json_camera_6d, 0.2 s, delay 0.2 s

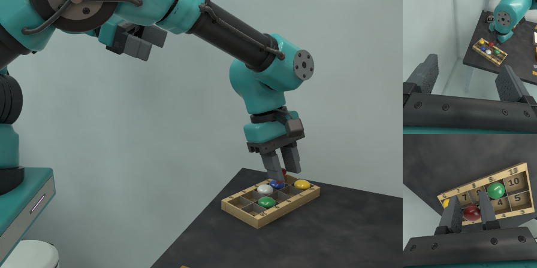R 156 67 871, 28 94 18, -87 33 -37, 29. L -104 -193 985, 91 40 -5, -23 43 -87, 94. Camera 455, -1 -93 -36
{"right": {"position": [0.156, 0.067, 0.871], "rotation": [0.407, 0.050, -0.912, -0.868, 0.332, -0.369], "gripper": 0.029}, "left": {"position": [-0.104, -0.193, 0.985], "rotation": [0.329, -0.809, -0.486, -0.234, 0.429, -0.873], "gripper": 0.094}}

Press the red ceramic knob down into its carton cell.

{"right": {"position": [0.174, 0.069, 0.879], "rotation": [0.237, 0.218, -0.947, -0.967, 0.146, -0.208], "gripper": 0.026}, "left": {"position": [-0.104, -0.193, 0.985], "rotation": [0.329, -0.810, -0.486, -0.235, 0.429, -0.873], "gripper": 0.094}}
